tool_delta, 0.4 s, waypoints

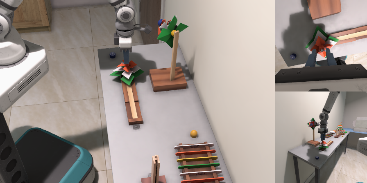R -41 918 1121, 1 100 1, 1 1 -100, 27. Base. Camera 1037, 0 70 71, 100 0 0

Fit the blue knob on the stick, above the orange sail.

R468426502500499500516 B500500500
